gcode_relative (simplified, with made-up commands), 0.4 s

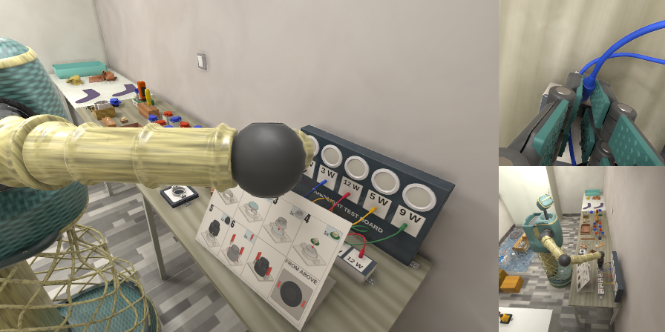R 760 -309 64, -1 2 -100, 100 8 -1, 11. Base. Camera 202 -853 685, 51 68 -53, 81 -58 4

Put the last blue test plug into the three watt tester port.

G91 G1 X0.9 Y-9.9 Z8.6 A0.0 B0.0 C0.0 S0.1
M100 (base) 0.0 0.0 -0.1
